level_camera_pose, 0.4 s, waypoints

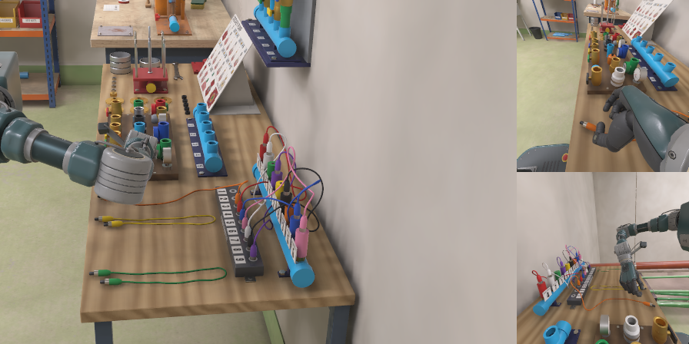R -337 855 1640, -49 86 10, 21 0 98, 12, tips 18 28 107, 18 66 108, 6 44 74, -10 40 66, -22 39 59. Base. Camera 915, 2 44 90, 100 -5 0
R416714660451586510521500598012t500500500i500500500m500500500r500500500l500500500 B500500500

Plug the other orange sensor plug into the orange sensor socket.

R409729660451586513527501596012t500499500m500500501l501500500
